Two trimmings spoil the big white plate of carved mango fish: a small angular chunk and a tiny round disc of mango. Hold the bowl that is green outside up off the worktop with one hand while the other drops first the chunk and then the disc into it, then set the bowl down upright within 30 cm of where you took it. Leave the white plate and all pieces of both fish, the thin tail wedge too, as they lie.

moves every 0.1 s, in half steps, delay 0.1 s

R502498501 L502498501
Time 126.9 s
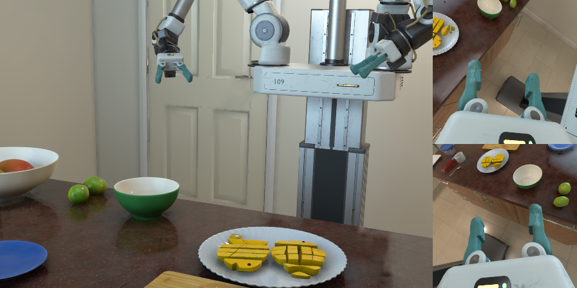C512 R472536626521551416403502477072e504446686 L584526574421561502502499600072e623435625

R502502501 L502502501
R502510501e500510500 L501510502e500510500
R502520501e502522501 L501520502e499522502
R501530502e504534499 L502532501e499536504
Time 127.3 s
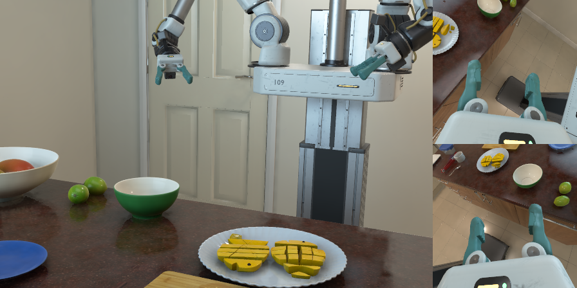C512 R472539626521551416403502477072e503448686 L583528574421561503502499600072e623437625

R501540502e502542501 L502540501e500542500
R502550501e496548501 L502550501e502546494
R502554501e491552502 L502556501e501546490
R502548501e496548501 L502550501e500546494
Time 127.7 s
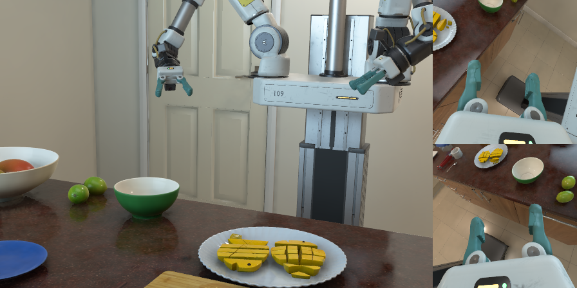C512 R472550626521551416403502477072e503458686 L583540574421561503502498600072e623447623

R502542501e500544500 L504544501e500544500
R502540501e500542500 L504540501e499542502
R502542501e498544499 L501542502e501542498
R502540501e500542500 L500540500e500542500
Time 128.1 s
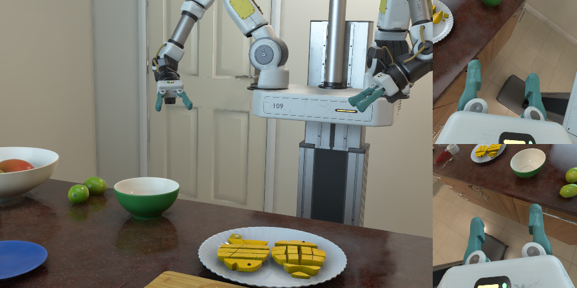C512 R472559626521551416403502477072e502467686 L583549574421561503502499600072e623456623

R501538502e502542499 L502540501e499542502
R501540502e502542501 L502540501e499542502
R502540501e502542501 L501540502e499542502
R502540501e500542500 L502542501e500544500
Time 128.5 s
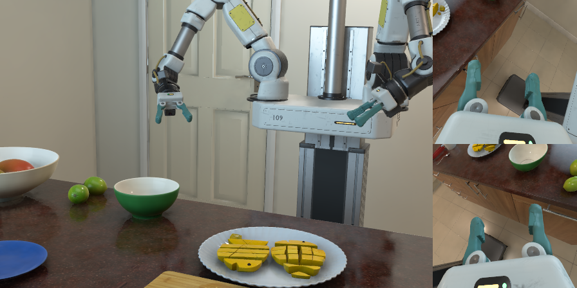C512 R472568626521551416403502477072e502475686 L583557574421561503502499600072e623464623

R502540501e500542500 L502542501e500544500
R502542501e500542500 L502542501e500542500
R502540501e500542500 L502540501e499542502
R502540501e500542500 L502540501e500542500
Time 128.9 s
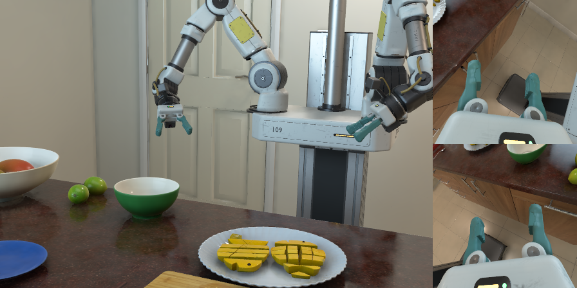C512 R472576626521551416403502477072e502484686 L583565574421561503502499600072e623473623

R501540502e500542500 L502540501e500542500
R502540501e500542500 L502542501e500542500
R502540501e502542499 L501540502e501542502
R502538501e504540499 L501538502e500542506
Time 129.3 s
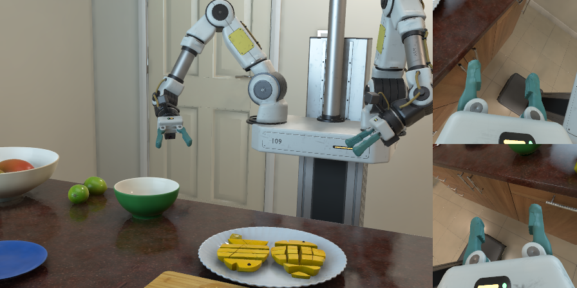C512 R472586626521551416403502477072e502493686 L583575574421561503502499600072e623482623

R501528502e511536497 L502530501e501540513
R501518502e509526498 L502520501e500530508
R502508501
hold
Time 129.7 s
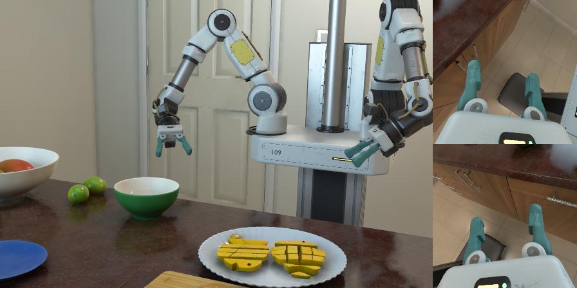C512 R472589626521551416403502477072e504498686 L583578574421561503502499600072e623488625

hold
hold
hold
R500496484502510494472 L484504483500488500460
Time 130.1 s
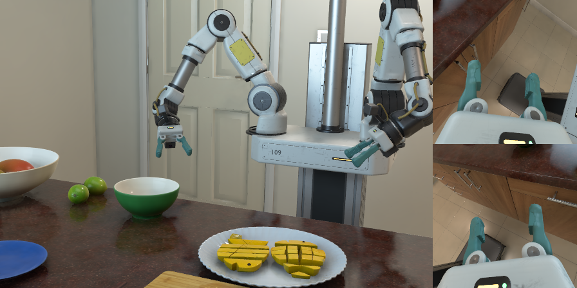C512 R472589626521551416403502477072e504498686 L583578574421561503502499600072e623488625

R498492467503522490500 L464506466502474499460
R496490453504528486500 L450510454503464497460
R494490451504532485500 L447510451503462497500
R495488449505532483500 L445510448501460496500
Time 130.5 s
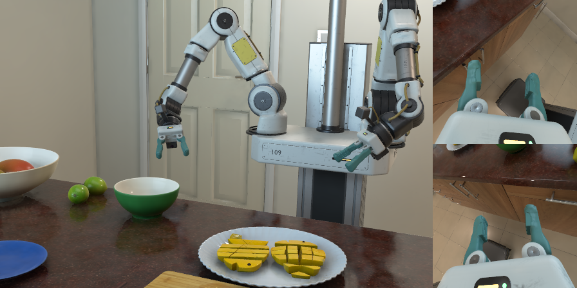C512 R471588618510551415401512495044e506497683 L574580565423563487481497598056e621488623

R495488449504532485500 L445508448501458496470
R495488449504534485500 L445508448501458496500
R497490450504534485500 L445508448503458497500
R496488451504534485500 L445508448501460496500
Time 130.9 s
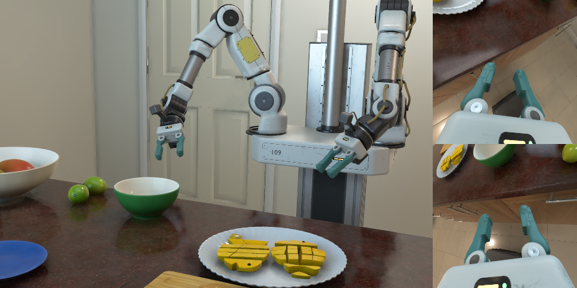C512 R469586605495554416406525521044e509495678 L561583553433566466451496587026e617490619

R496488451504532485500 L445506448501460498500
R494488451505532483500 L445506448501458498500
R495488449505532483500 L447508449503458497500
R494488451504534485500 L449510451503460497500
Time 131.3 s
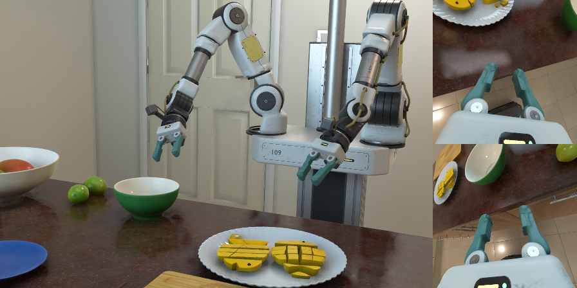C512 R468584595483558421417535543044e511493674 L549585542446568450429495570026e609493614

R496488451504534485500 L447508451503460497500
R496488451504534485500 L447508451503458497500
R496488451504532485500 L447506451501458496500
R496488451504532485500 L445504450501460496500
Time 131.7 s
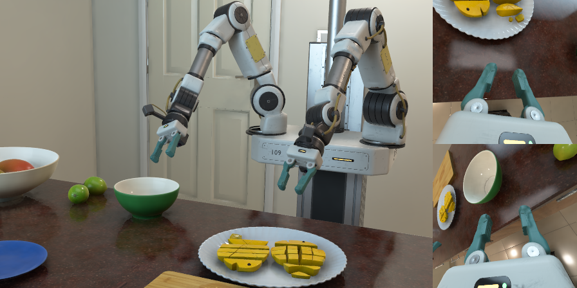C512 R466582584472564428434542562044e512493668 L538587532464570439412496547026e591500615

R496488451504532485500 L445504450501460496500
R498488454504532485500 L447506451501460496500
R499488458504530485500 L444506452501460496500
R500488467503524488500 L448506455501460496500
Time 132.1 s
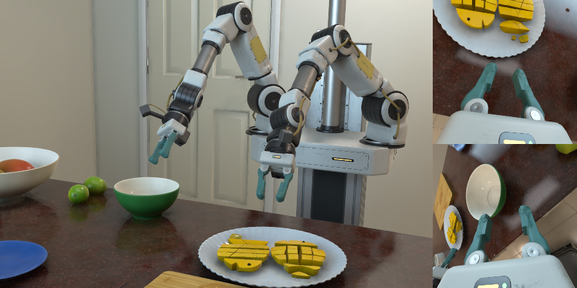C512 R465580575465569437454547576044e515494660 L526589522485573433402498521026e574514616

R500490475502516492500 L451506458501462498500
R501492488501508496500 L459504467499470498500
R501496498500504500500 L471504476499478498500
L487502488500488500500
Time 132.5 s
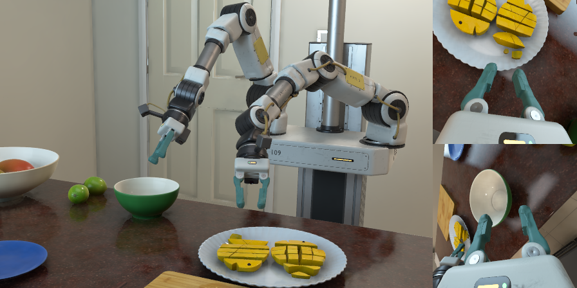C512 R465580572464571439460547579044e517494656 L518591516499573432400500502026e566531611

hold
hold
hold
R502498501
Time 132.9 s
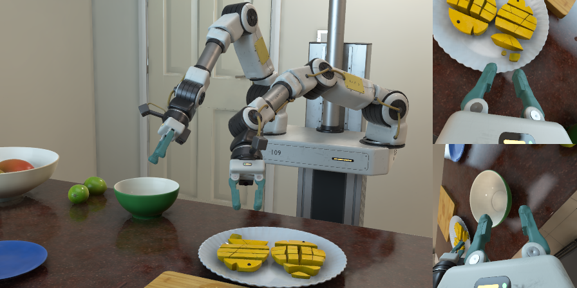C512 R465580572463570439460547579044e517494656 L518591515500573432400500500026e566532610

L502498501
R501500498500500500496
R488514484
R475532471
R468544465
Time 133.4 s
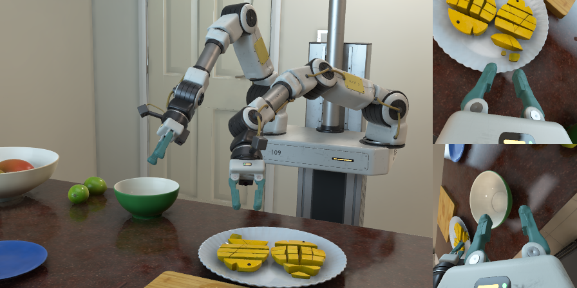C512 R463582570464571439460547579044e514496652 L518591515499573432400500501026e566532610

R467546467500500500500
R475540471
R479536476
R484530481
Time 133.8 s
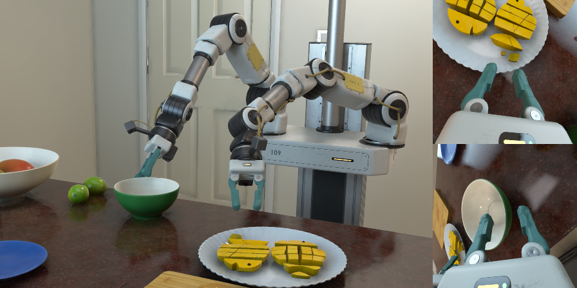C512 R456592563464571440460547579040e508504644 L518591515499573432400500501026e566532610

R487526486
R494512492
R499502498
hold
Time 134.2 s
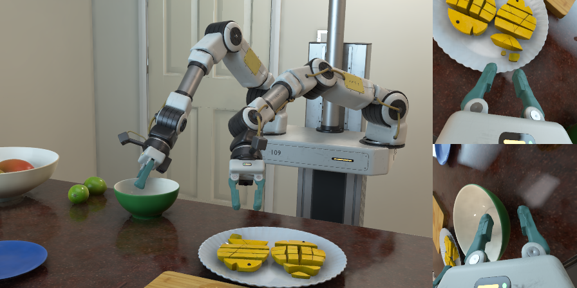C512 R454596560464571439460547579040e506507641 L518591515499573432400500501026e566532610

R502498501500500500460
R502498501
hold
hold
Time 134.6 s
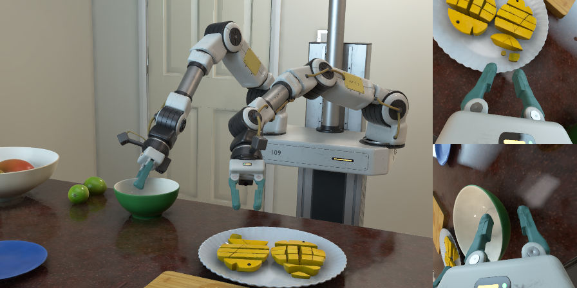C512 R454596560464571439460547579021e506507641 L518591515499573432400500501026e566532610

hold
hold
hold
hold
hold
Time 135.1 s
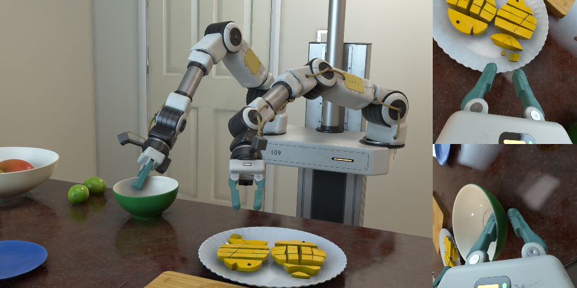C512 R454596560464571440460547579010e506507641 L518591515499573432400500501026e566532610

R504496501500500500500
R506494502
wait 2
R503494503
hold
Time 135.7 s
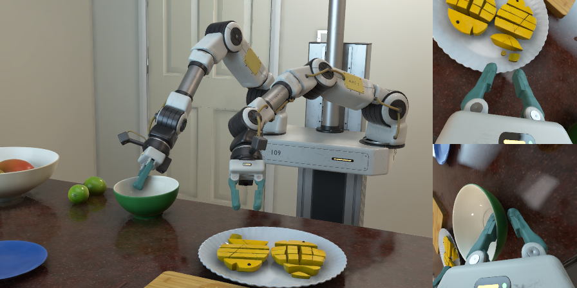C512 R454596560464571440460546579010e506507641 L518591515499573432400500501026e566532610

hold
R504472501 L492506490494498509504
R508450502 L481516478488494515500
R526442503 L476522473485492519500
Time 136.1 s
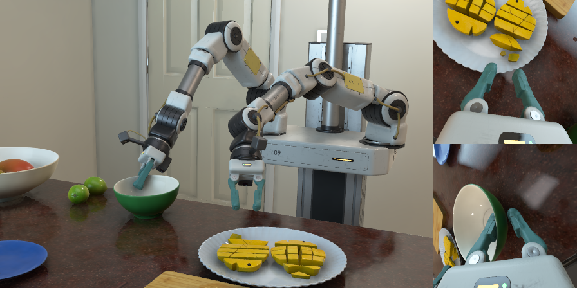C512 R454593561464571440460546579010e507505644 L516592513498571430400496499026e565535609

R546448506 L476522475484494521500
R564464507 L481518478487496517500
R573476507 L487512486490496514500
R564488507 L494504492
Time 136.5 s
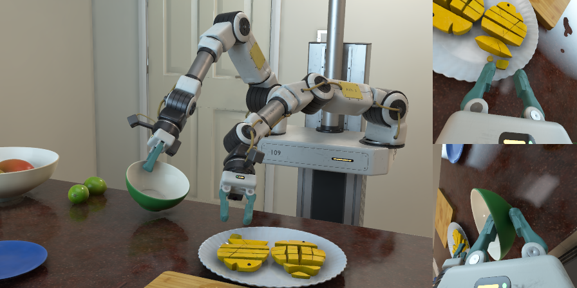C512 R465584562464571440460546579015e517498646 L511596508493564423402483496030e565544606

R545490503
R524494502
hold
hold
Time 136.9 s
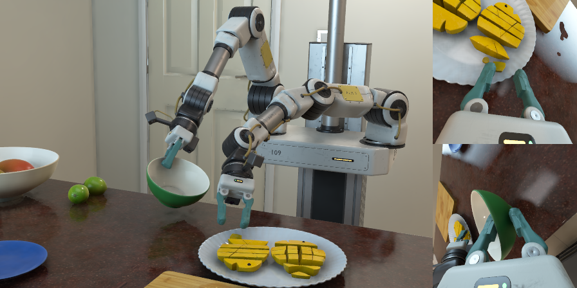C512 R471583562464571440460546579015e522496646 L510597508492563423402482495030e565545606

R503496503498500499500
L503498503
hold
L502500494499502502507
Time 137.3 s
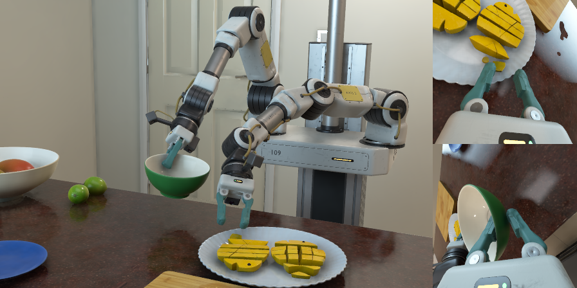C512 R471583562464571440460546579007e522496646 L510597508492563423402482496030e565545606

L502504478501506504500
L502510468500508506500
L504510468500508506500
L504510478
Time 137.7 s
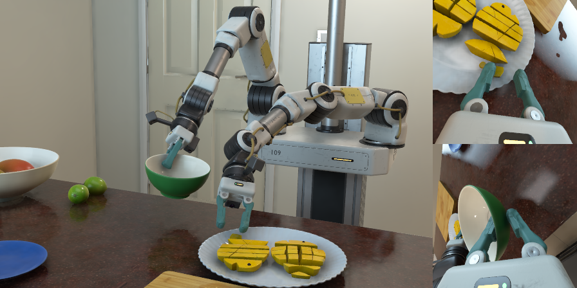C512 R471583562464571440460546579007e522496646 L510599503487563423402479499033e568550600

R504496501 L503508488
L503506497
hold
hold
